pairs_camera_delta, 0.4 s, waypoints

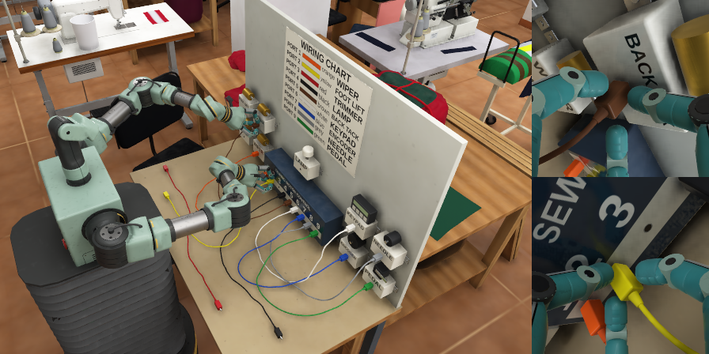R 13 14 1776, 72 18 67, -48 83 29, 22, tips 0 -15 145, 19 10 141, -19 7 140. L -42 -208 1796, 69 17 71, 48 -84 -27, 28, tips 0 15 144, 25 -4 144, -21 -16 140. Base. Camera 1287, 2 -74 -68

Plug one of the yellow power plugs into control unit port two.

R: position x=+0 y=+1 z=+1 grip=+2 thumb thumb_x=+0 thumb_y=+2 thumb_z=+4 index index_x=+2 index_y=+1 index_z=+1 middle middle_x=-2 middle_y=+1 middle_z=+3 | L: position x=+3 y=-2 z=+2 rotation rx=+0.0 ry=-0.1 rz=-0.2 grip=+6 thumb thumb_x=+0 thumb_y=+8 thumb_z=+5 index index_x=+0 index_y=+0 index_z=+0 middle middle_x=+0 middle_y=+0 middle_z=+0 | base forward=+0 left=+0 turn_left=+0.0
